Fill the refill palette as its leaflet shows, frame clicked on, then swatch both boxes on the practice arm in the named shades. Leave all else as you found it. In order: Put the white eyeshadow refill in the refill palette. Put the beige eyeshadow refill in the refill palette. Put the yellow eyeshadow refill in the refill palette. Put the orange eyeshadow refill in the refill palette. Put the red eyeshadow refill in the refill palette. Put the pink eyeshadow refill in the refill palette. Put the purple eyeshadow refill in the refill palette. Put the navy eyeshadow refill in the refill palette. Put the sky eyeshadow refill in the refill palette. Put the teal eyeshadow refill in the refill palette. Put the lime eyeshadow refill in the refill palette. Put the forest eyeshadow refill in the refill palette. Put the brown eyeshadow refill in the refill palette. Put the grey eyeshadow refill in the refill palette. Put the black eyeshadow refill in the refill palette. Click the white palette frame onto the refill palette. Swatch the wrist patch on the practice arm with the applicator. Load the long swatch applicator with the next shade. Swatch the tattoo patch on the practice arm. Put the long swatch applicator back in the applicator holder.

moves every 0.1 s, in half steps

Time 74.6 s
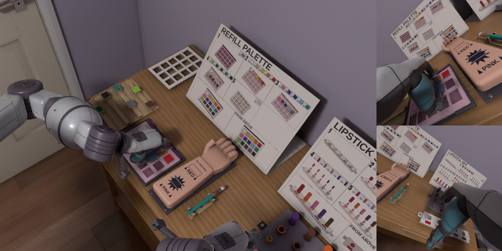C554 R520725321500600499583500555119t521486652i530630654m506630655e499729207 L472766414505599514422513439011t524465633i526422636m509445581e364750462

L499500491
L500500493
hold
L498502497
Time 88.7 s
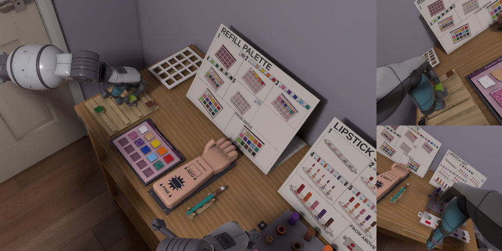C554 R520724321500600499583500555119t521486652i530630654m506630655e499729207 L450760469502600503421504438011t524465633i527422636m509445582e316727469

L489498386508500497500
L489502386506500498500
L488506389506500498500
L490510390506500498500e543530499
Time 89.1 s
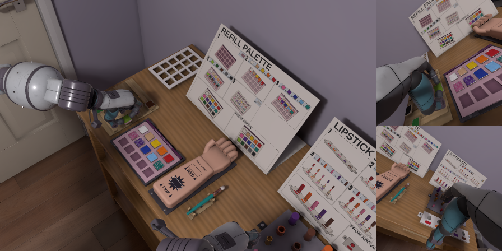C554 R520724321500600499583500555119t521486652i530630654m506630655e499729207 L448760445505599509422509438011t524465633i527422636m509445581e321733469

L489512408506500498500e544530496
L493516434504500499500e537526497
L498516462503500501500
L500508486
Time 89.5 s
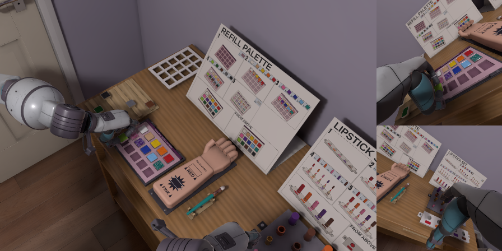C554 R520725321500600499583500555119t521486652i530630654m506630655e499729207 L447763430506599514422513439011t524465633i527422636m509445581e328738468

hold
hold
hold
L502508503500502500500
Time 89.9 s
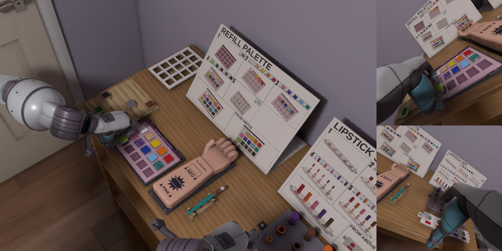C554 R520724321500600499583500555119t521486652i530630654m506630655e499729207 L447763429506599514422513439011t524465633i527422636m509445581e328738468

L502516506501502502500
L501516504
L500510500
L499504496
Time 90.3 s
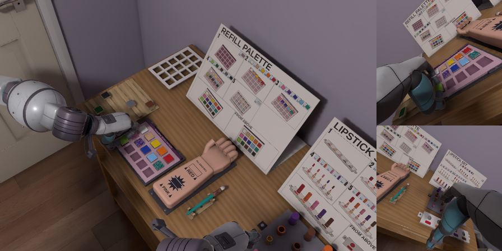C554 R520725321500600499583500555119t521486652i530630654m506630655e499729207 L447766430505599514422512439011t524465633i527422636m509445581e328739468

L498502494
L499502491
L499502491
hold
